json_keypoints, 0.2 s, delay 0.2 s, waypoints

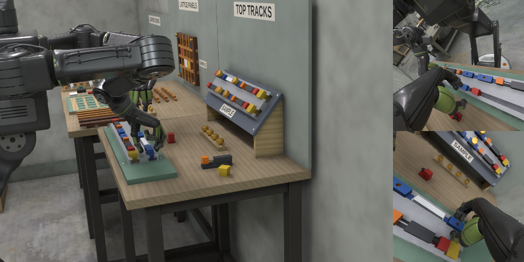R 375 8 44, 2 0 -100, 100 -1 2, 32, tips 15 23 124, 24 70 125, 6 70 125, -10 41 64, -22 40 57. L 402 219 113, 0 0 -100, 67 74 0, 30, tips 15 -24 124, 24 -69 125, 7 -69 125, -10 -41 66, -22 -39 59. Base. Camera 102 -1449 516, 27 92 -28, 95 -30 -6
{"right": {"points": [373.0, 8.4, 164.4, 349.2, 8.6, 44.0, 401.0, 8.2, 44.9], "thumb": [15.0, 22.9, 124.0], "index": [24.2, 69.8, 125.0], "middle": [6.4, 69.5, 125.4], "ring": [-10.2, 41.3, 63.7], "little": [-22.1, 39.7, 57.0]}, "left": {"points": [402.0, 219.6, 232.8, 419.2, 238.0, 112.8, 385.6, 200.9, 112.7], "thumb": [15.1, -24.2, 124.2], "index": [23.9, -69.2, 125.1], "middle": [6.6, -69.4, 125.1], "ring": [-10.2, -40.6, 65.6], "little": [-21.6, -39.2, 59.2]}, "base": [0.0, 0.0, 0.000]}

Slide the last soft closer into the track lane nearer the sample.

{"right": {"points": [373.0, 4.8, 180.0, 349.9, 5.2, 59.5, 400.4, 4.6, 60.4], "thumb": [15.0, 24.2, 123.9], "index": [24.2, 69.7, 125.0], "middle": [6.3, 69.9, 125.3], "ring": [-10.3, 41.0, 64.5], "little": [-21.0, 39.6, 59.3]}, "left": {"points": [408.8, 206.0, 232.5, 426.0, 225.2, 112.5, 391.6, 187.5, 112.4], "thumb": [14.5, -24.2, 124.2], "index": [23.8, -69.5, 125.2], "middle": [6.7, -69.3, 125.1], "little": [-20.5, -39.1, 58.8]}, "base": [0.1, 0.2, 0.001]}
